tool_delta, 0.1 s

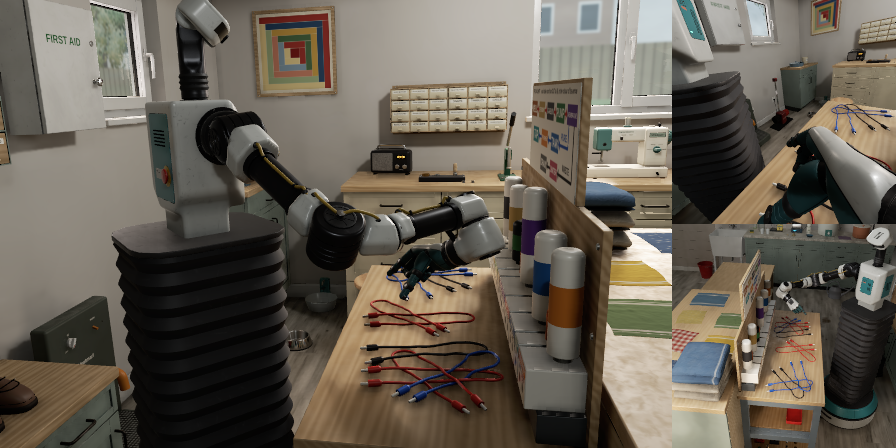R 121 404 1180, -70 71 -1, -14 -12 98, 71, tips 15 -12 123, 15 105 124, 6 44 74, -10 40 66, -21 39 60. Base. Camera 593, -1 22 98, 100 4 0

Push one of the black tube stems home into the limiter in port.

R481496520500492500482t500513502i500487502m500500500r500500500l500500501 B500500500
